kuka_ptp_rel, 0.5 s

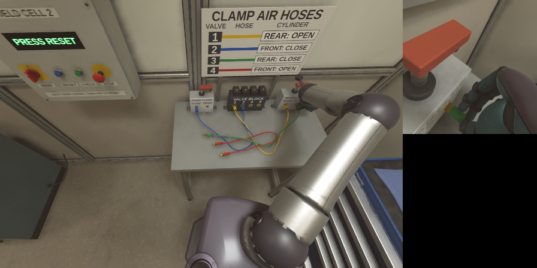R joints 26 64 24 66 104 -34 -77, 746 -197 62, 22 13 -97, 50 -87 0, 5, tips 11 31 125, 23 54 125, 6 48 125, -10 41 60, -21 40 54. Torso joints 741. Base. Camera 8 169 763, 52 14 -84, 25 -97 0

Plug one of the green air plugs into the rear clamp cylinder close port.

PTP_REL {A1 0.46, A2 -0.91, A3 -0.52, A4 1.86, A5 -0.89, A6 0.89, A7 1.38}
GRIP(0.0)
SET_middle({middle_x -0.5, middle_y -0.4, middle_z 1.1})
SET_ring({ring_x 0.0, ring_y 0.0, ring_z 1.1})
SET_base({forward 0.7, left 0.1, turn_left 0.12})
